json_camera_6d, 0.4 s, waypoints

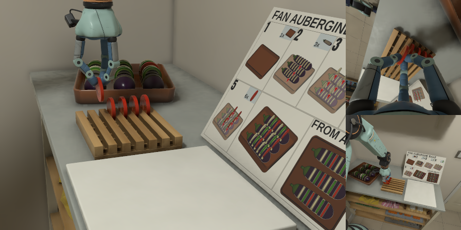R -154 -78 943, -2 94 33, 93 -10 36, 5, tips 0 -13 146, 8 6 145, -6 6 146. Base. Camera 346, 2 -94 -33
{"arm": {"position": [-0.154, -0.078, 0.943], "rotation": [-0.370, -0.314, 0.874, 0.929, -0.104, 0.356], "gripper": 0.005, "thumb": [0.000, -0.013, 0.146], "index": [0.008, 0.006, 0.145], "middle": [-0.006, 0.006, 0.146]}, "base": [0.000, 0.000, 0.000]}

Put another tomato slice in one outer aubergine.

{"arm": {"position": [-0.127, -0.127, 0.990], "rotation": [-0.657, -0.257, 0.709, 0.754, -0.185, 0.631], "gripper": 0.000, "thumb": [0.000, -0.007, 0.143], "index": [0.004, 0.002, 0.143], "middle": [-0.001, 0.001, 0.143]}, "base": [0.000, 0.000, 0.000]}
